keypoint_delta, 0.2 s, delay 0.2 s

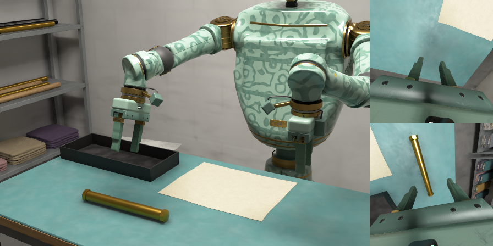R -161 431 1129, -17 94 -30, -46 -35 -82, 75. L 265 425 988, 2 100 0, 48 -1 87, 40. Camera 604, 0 31 95, 100 2 0

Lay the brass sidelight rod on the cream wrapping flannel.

R500536500500500501500500501 L500535500500501500500501500
